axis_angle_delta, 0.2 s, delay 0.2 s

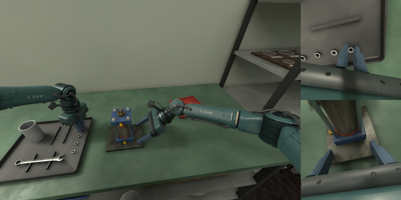R 493 -12 29, 0 79 -62, 100 -1 0, 85. L 564 264 17, -1 1 -100, 91 -42 -1, 13. Base. Camera 113 -11 501, 79 -10 -61, -13 -99 0

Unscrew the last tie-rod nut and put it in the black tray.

right position: -0.2 -0.2 -1.4; rotation: -0.90 0.42 0.09 1.7
left position: 0.1 0.0 -0.1; rotation: -0.08 0.99 0.09 0.1; gripper: 2.8
base: 0.0 0.0 0.0
